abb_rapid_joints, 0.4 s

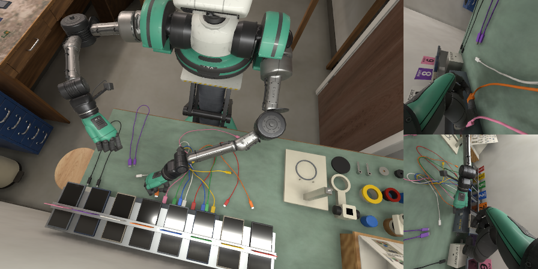R joints 57 83 -43 119 94 -57 -40, 479 -285 235, 34 -16 -93, 42 91 0, 12, tips 17 28 106, 17 66 108, 6 43 74, -10 41 66, -21 39 60. L joints 77 11 -94 73 53 -33 -17, 574 -125 32, 52 4 -86, -10 99 -1, 5, tips 17 -33 107, 18 -60 108, 6 -45 62, -10 -43 56, -22 -42 51. Torso joints 265. Base. Camera 672 90 909, -41 -9 -91, -20 98 0
T_ROB_R: MoveAbsJ [56.8,83.3,-42.5,118.6,94.3,-57.4,-39.6], vmax, fine, tool0;
T_ROB_R: g_MoveTo 11.6;
T_ROB_R: Set_thumb [17.3,28.1,106.3];
T_ROB_R: Set_index [17.3,66.1,107.6];
T_ROB_R: Set_middle [6.4,43.3,74.2];
T_ROB_R: Set_ring [-9.7,40.7,65.7];
T_ROB_R: Set_little [-20.9,38.8,59.6];
T_ROB_L: MoveAbsJ [76.5,10.9,-94.0,73.2,53.5,-32.7,-17.5], vmax, fine, tool0;
T_ROB_L: g_MoveTo 4.6;
T_ROB_L: Set_thumb [17.0,-32.8,106.6];
T_ROB_L: Set_index [18.1,-59.6,108.0];
T_ROB_L: Set_middle [6.4,-45.1,62.4];
T_ROB_L: Set_ring [-10.1,-42.8,55.7];
T_ROB_L: Set_little [-22.0,-41.9,50.9];
Set_torso [264.6];
Set_base [0.0,0.0,0.0];

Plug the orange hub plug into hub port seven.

T_ROB_R: g_MoveTo 11.9;
T_ROB_R: Set_thumb [17.1,27.6,106.1];
T_ROB_R: Set_index [17.3,66.9,107.4];
T_ROB_R: Set_middle [6.4,43.3,74.4];
T_ROB_R: Set_ring [-9.7,40.7,64.9];
T_ROB_R: Set_little [-20.7,38.7,59.6];
T_ROB_L: MoveAbsJ [77.4,9.8,-94.0,70.6,58.1,-31.8,-22.2], vmax, fine, tool0;
T_ROB_L: g_MoveTo 0.0;
T_ROB_L: Set_thumb [17.2,-36.8,104.5];
T_ROB_L: Set_index [19.1,-54.3,105.1];
T_ROB_L: Set_middle [6.4,-44.9,63.1];
T_ROB_L: Set_ring [-10.6,-42.1,56.1];
T_ROB_L: Set_little [-21.4,-41.1,51.2];
Set_base [0.0,-0.2,0.0];
